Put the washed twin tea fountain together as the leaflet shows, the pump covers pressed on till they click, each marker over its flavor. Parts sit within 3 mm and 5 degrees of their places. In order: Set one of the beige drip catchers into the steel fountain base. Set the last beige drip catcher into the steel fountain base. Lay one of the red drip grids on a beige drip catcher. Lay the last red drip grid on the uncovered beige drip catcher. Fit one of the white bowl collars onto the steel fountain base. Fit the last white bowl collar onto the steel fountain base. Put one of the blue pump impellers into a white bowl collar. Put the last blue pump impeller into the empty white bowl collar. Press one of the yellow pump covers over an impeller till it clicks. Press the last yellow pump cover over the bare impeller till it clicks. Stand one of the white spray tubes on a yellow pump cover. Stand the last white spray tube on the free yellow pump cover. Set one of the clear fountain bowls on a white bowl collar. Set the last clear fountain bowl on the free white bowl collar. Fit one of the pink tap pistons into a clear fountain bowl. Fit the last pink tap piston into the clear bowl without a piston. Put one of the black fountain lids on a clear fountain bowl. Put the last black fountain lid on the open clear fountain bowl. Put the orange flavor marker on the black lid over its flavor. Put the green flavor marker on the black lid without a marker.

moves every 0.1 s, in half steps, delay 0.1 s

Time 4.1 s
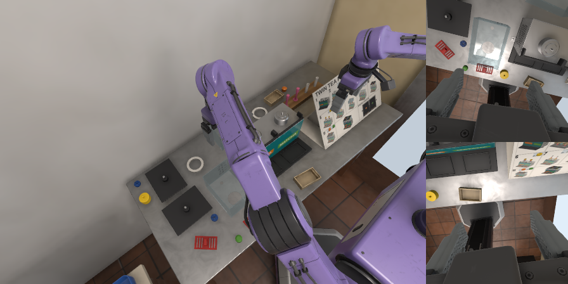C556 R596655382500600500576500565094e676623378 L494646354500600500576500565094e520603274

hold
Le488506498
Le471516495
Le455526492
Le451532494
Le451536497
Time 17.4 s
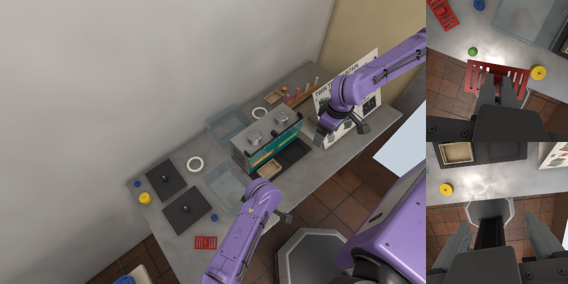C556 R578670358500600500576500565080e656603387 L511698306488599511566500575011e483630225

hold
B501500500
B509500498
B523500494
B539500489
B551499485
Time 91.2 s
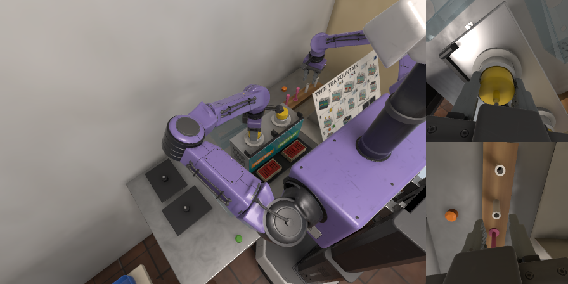C556 R603721477500600500577500436035e651628421 L522698386500600500516500599046e471611328

R499554502
R500538500
R500524500
R500512500
hold
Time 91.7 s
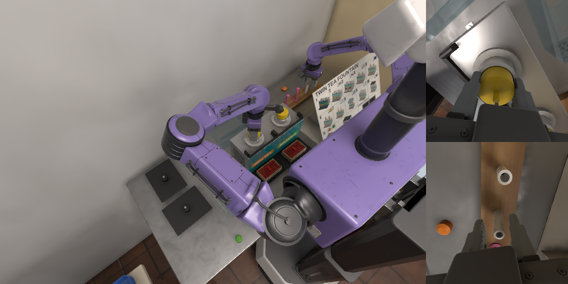C556 R603732478500600499577499436035e647632423 L522698386500600500516500599046e471610327

hold
R501500498500500500474
hold
R501502498
hold
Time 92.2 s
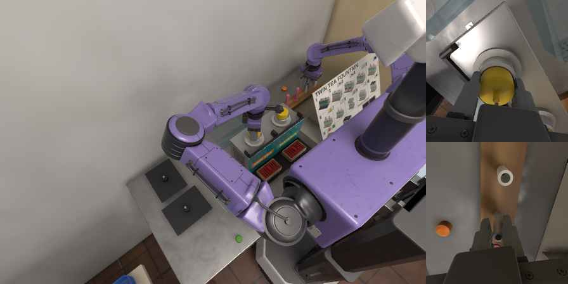C556 R603733478500600499577499436018e646633423 L522698386500600500516500599046e471610328

hold
R500500500500500500496
hold
hold
L500500500
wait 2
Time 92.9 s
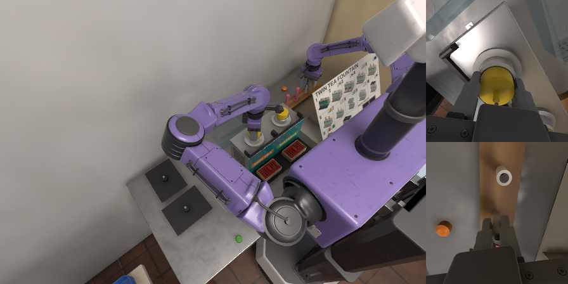C556 R603733478500600499577499436013e646633423 L522698386500600500516500599046e471610328

hold
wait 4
R500484500 L500500500500500500510
R498462499 L500500500500500500509
R496428495
R490402486
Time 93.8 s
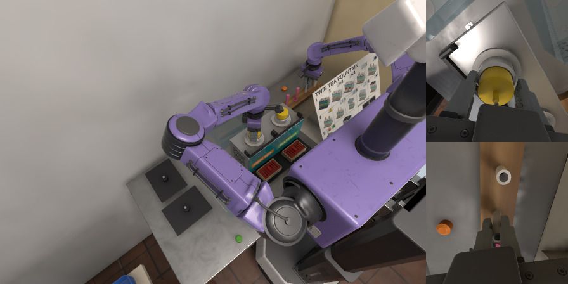C556 R603731478500600499577499436013e647631422 L522698386500600500516500599056e472610328

R473382468e541456479
R455374446500498500500e539456478 L501496498500500500511
R439378426500496500500e531458480 L500480500
R428388413498492499500e518458483 L497460501
R422400402498490499500e505460489 L494444498
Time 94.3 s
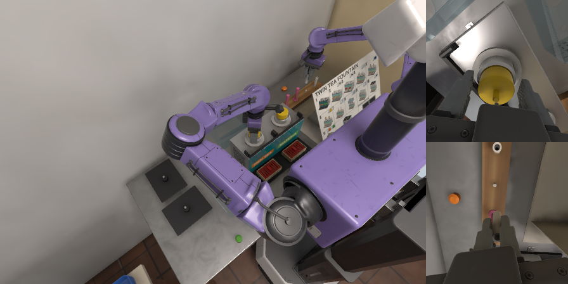C556 R596707470500600501577501437013e655622418 L523697386500600500516500599066e472610327

R419410395498486499500e493458493 L487440498
R416418388498482499500e483458496 L457458493500502500500
R417428384498480499500e474456499 L422482486501506503504
R414436377498478499500e466456501 L386504472500512507500
R414444373498480499500e456452502 L366518459502516511500
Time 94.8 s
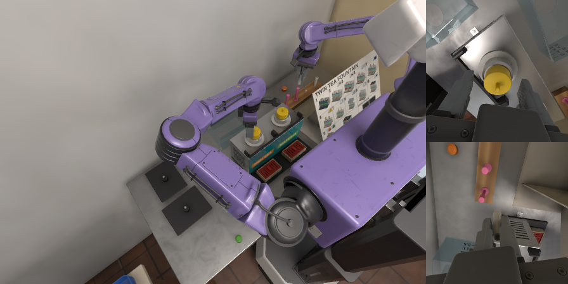C556 R579687448500600501584500445013e654613416 L516687385500600500518500598071e468606321

R415452368497482501500e447450500 L360530442505524518500
R420462367499484502500e438448499 L364538433507528522500
R429474376e435454500 L374548425508530527500
R438486391499492502500e436462498 L384554422508526527500
R455496419e448474499 L401556424507520522500
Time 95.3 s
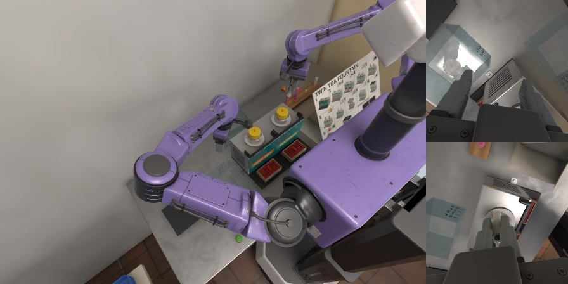C556 R561677420500600501590500457013e643602416 L487694373488599505534499594070e457612300

R469502446e462484499 L421552435506512513500
R486502471 L446540452504506508500
L466528468
R501500498 L484514484501502503500
L494506494
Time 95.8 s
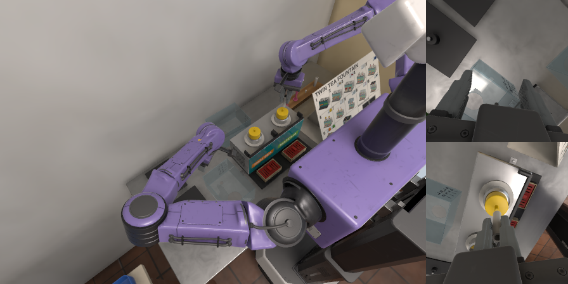C556 R554676408500600500591500458013e635598416 L471704360478597511543499590070e452620282

hold
hold
hold
R498510499499500497500
R499520502
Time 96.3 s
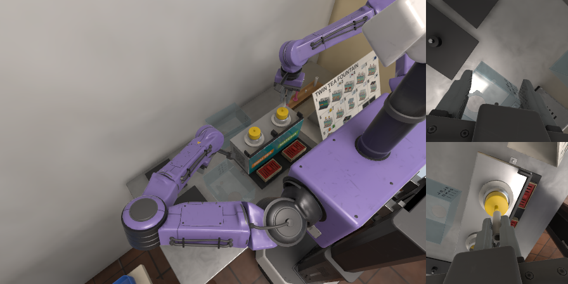C556 R555676408499600500591500458013e635598416 L470705359478597511544500590070e452620281

R499534502
R499542502
R500538500
R500528500e494514508
Re498512506
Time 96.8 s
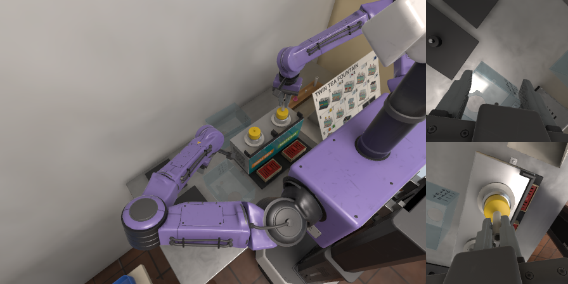C556 R554683409501600500591499458013e632600417 L470705359478597511544500590070e452620281

hold
R500502500
hold
hold
R500502500500500500510
R500502500500500500508
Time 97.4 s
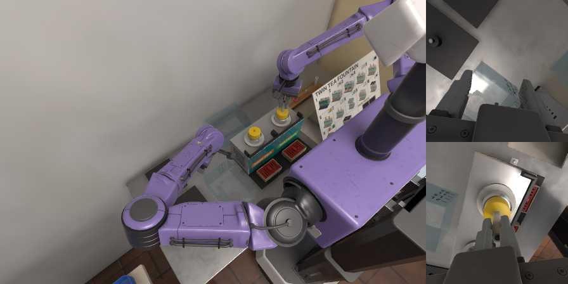C556 R554685409501600500591499458013e632601418 L470705359478597511544500590070e452620281

hold
hold
R500488500500500500513
R500470500
R502448504
